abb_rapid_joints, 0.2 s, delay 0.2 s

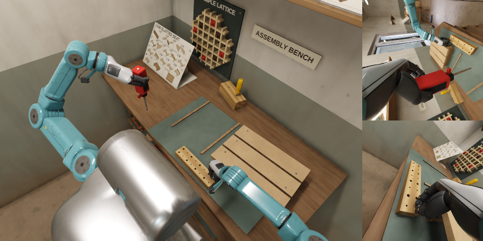R joints 80 30 -91 114 54 -55 32, 424 4 71, 0 0 -100, 53 85 0, 0, tips 15 36 124, 24 52 125, 7 50 124. L joints 125 95 -66 115 123 -76 -71, 379 378 452, 79 6 -61, -7 100 0, 36, tips 15 -21 124, 24 -72 126, 6 -71 125. Torso joints 315. Base. Camera 21 -173 959, 47 44 -77, 68 -73 0
T_ROB_R: MoveAbsJ [80.3,30.2,-90.6,114.1,54.5,-54.9,32.3], vmax, fine, tool0;
T_ROB_R: g_MoveTo 0.0;
T_ROB_R: Set_thumb [14.9,36.1,124.2];
T_ROB_R: Set_index [24.3,52.0,125.0];
T_ROB_R: Set_middle [6.7,50.2,124.4];
T_ROB_L: MoveAbsJ [124.8,95.0,-66.3,115.4,123.4,-76.3,-71.2], vmax, fine, tool0;
T_ROB_L: g_MoveTo 35.8;
T_ROB_L: Set_thumb [15.4,-21.0,123.8];
T_ROB_L: Set_index [23.7,-72.5,125.7];
T_ROB_L: Set_middle [6.4,-71.0,125.1];
Set_torso [314.7];
Set_base [0.0,0.0,0.0];

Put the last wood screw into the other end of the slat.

T_ROB_R: MoveAbsJ [82.3,30.5,-89.2,115.4,57.1,-56.8,32.4], vmax, fine, tool0;
T_ROB_R: Set_thumb [15.1,37.5,123.7];
T_ROB_R: Set_index [23.7,51.2,124.8];
T_ROB_R: Set_middle [6.6,49.8,124.9];
T_ROB_L: MoveAbsJ [124.9,94.9,-66.1,115.4,123.4,-76.4,-71.1], vmax, fine, tool0;
T_ROB_L: g_MoveTo 20.4;
T_ROB_L: Set_thumb [19.6,-57.0,111.1];
T_ROB_L: Set_index [21.4,-51.9,119.9];
T_ROB_L: Set_middle [5.6,-52.9,117.9];
Set_base [0.0,0.1,0.0];
